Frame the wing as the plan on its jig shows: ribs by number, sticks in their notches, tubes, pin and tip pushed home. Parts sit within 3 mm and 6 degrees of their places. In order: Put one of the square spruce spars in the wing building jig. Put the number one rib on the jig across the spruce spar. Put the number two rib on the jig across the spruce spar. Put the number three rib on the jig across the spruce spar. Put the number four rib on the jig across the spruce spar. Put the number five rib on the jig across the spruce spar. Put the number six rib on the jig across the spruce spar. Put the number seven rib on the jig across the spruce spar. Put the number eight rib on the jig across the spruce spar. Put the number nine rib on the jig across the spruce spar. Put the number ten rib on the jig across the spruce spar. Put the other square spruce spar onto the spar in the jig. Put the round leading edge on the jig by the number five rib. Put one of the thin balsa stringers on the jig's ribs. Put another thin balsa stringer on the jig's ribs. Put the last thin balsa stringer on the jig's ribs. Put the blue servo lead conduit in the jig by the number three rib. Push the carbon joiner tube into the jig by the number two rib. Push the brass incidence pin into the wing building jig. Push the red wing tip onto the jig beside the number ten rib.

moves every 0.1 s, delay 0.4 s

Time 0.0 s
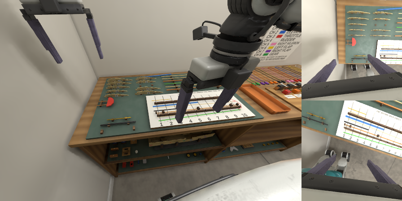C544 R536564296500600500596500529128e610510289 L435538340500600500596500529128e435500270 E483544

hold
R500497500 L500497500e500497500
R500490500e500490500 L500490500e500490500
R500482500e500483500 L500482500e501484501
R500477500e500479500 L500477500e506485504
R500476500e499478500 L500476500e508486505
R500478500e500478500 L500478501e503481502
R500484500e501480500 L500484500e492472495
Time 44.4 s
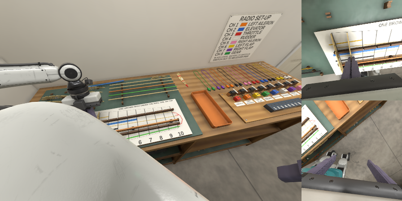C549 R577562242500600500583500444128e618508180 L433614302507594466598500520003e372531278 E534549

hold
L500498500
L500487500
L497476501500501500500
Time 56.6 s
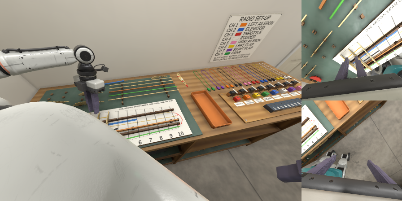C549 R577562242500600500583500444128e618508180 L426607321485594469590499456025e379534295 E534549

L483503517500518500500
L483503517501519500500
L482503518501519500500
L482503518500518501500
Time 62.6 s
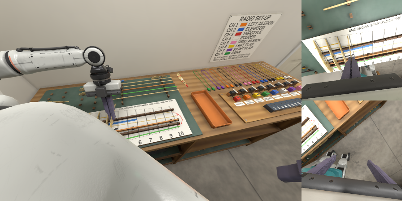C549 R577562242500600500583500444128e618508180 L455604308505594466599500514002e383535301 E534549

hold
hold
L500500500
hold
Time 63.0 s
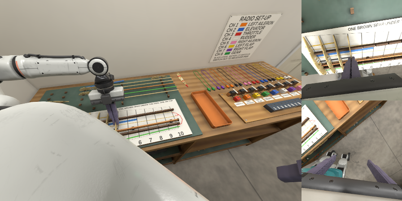C549 R577562242500600500583500444128e618508180 L457612306507594466598500520002e383536302 E534549

hold
L500501500
L500502500
L500503500
L500503500
L500502500
L500502500
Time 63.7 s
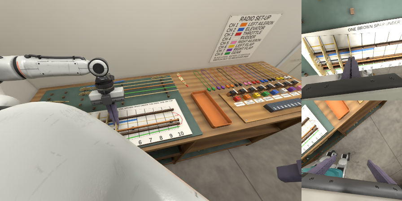C549 R577562242500600500583500444128e618508180 L457612307507594466598500520002e383536302 E534549

L500503500
L500503500
L500502500
hold
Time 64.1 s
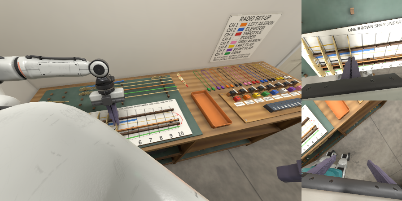C549 R577562242500600500583500444128e618508180 L457613307507594466598500520002e384536302 E534549

hold
L500501500
L500502500500500500519
hold
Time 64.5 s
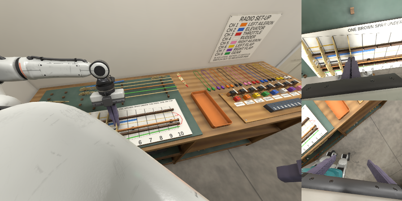C549 R577562242500600500583500444128e618508180 L457615307507594466598500520002e384536303 E534549

hold
hold
L500498500
L500486500
L498475502500501500492
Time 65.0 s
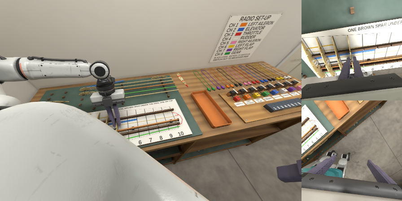C549 R577562242500600500583500444128e618508180 L457615307507594466598500520021e384536303 E534549

L491475510500506500500
L482481520500513500500
L477491526499517500500
L475500528499518500500
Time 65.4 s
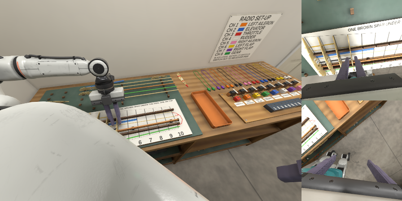C549 R577562242500600500583500444128e618508180 L457611307507594466598500520021e383536302 E534549

L474503529500518501500
L474503529501518501500
L474504529501518500500
L473504529500519500500
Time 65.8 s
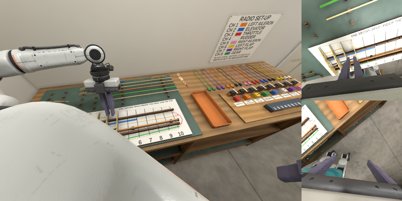C549 R577562242500600500583500444128e618508180 L449604316501594465600499500013e383535302 E534549

L474503529500519501500
L475503530501518501500
L474503530501518500500
L474503530501519500500
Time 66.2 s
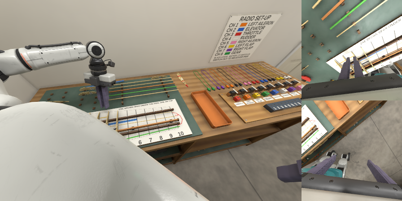C549 R577562242500600500583500444128e618508180 L437606329491594466596499473013e385536304 E534549

L474503530501519500500
L474503530501519501500
L475503530501519501500
L475503530500518500500
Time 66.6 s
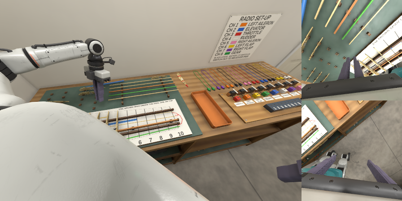C549 R577562242500600500583500444128e618508180 L426607342482594470585499447013e387538307 E534549

L475503530500518500500
L475504531501519500500
L475503531501519500500
L476503531501519501500
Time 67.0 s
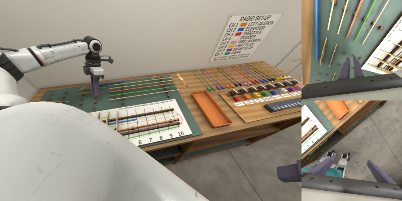C549 R577562242500600500583500444128e618508180 L414608355474594477567499425013e389539309 E534549

L478503529501517501500e505499506
L480502525501515500500
L484501520501512500500
L489502514501509500500
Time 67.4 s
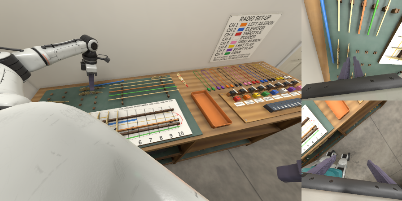C549 R577562242500600500583500444128e618508180 L403610369469594484543499410013e391540311 E534549

L494501509501505500500
L497500504501502500500
hold
hold
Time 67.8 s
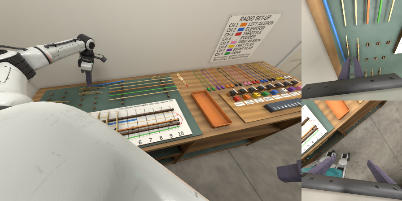C549 R577562242500600500583500444128e618508180 L395611379467594491524499403013e394540314 E534549

hold
hold
hold
L500510500
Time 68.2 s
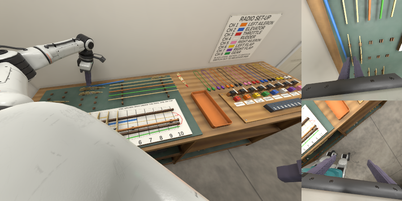C549 R577562242500600500583500444128e618508180 L394611381466594493521500402013e394541314 E534549

L500520500
L501522501
L500519501
L500512500
L500505500
hold
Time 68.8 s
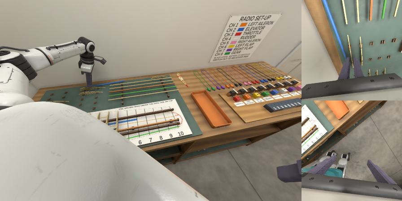C549 R577562242500600500583500444128e618508180 L394615380466594493521500402013e394541314 E534549

hold
L500500500500500500486
hold
hold
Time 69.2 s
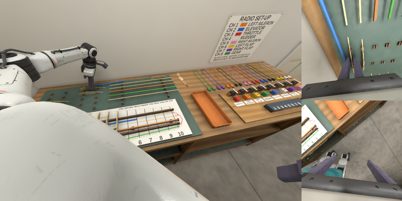C549 R577562242500600500583500444128e618508180 L394621381466594493521500402013e395543315 E534549

hold
hold
hold
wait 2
L500486500
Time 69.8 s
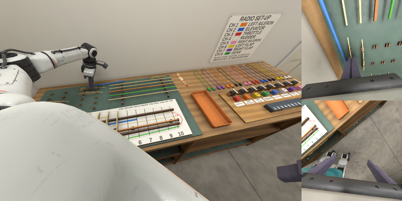C549 R577562242500600500583500444128e618508180 L394621381466594493521500402003e395543315 E534549

L501472499
L504461495500498500500
L509459490499494500500
L518472481499488500500
L527490473499484501500
L531499470499482500500
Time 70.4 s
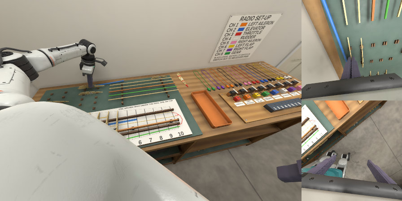C549 R577562242500600500583500444128e618508180 L394615381466594493521500402002e394541314 E534549

L531501470499481500500
L530501469499481500500
L531501469500481499500
L531501470500481499500
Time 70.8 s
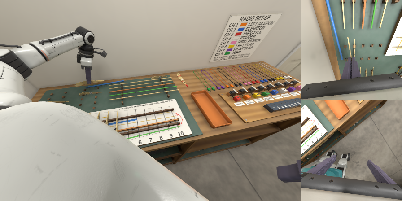C549 R577562242500600500583500444128e618508180 L402603373467594488536501407002e392539313 E534549

L531501470499481499500
L532501470499481499500
L532500470499481499500
L532500470499481499500
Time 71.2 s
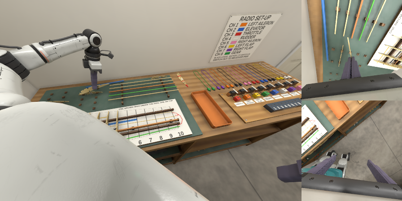C549 R577562242500600500583500444128e618508180 L415603360472594480561501421002e391539311 E534549

L532501470499481499500
L532501471499481500500
L532500471499481500500
L531500471500481499500
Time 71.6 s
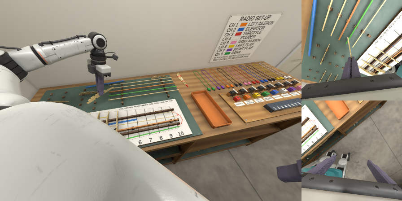C549 R577562242500600500583500444128e618508180 L429603346479594473581501441002e390539311 E534549

L531500471500481499500
L532500471499481499500e499497501
L532500472499481499500
L532500473500481499500
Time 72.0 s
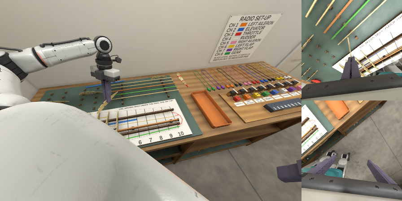C549 R577562242500600500583500444128e618508180 L443603333488594468594501466002e391540311 E534549

L530501473500482500500
L526506477499484500500
L521513482499487499500
L511519490500493499500
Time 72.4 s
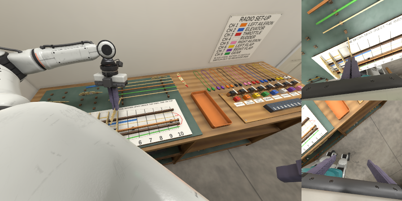C549 R577562242500600500583500444128e618508180 L457603320498594466600500494002e391539311 E534549

L504520497
L501514500
L500506500
hold
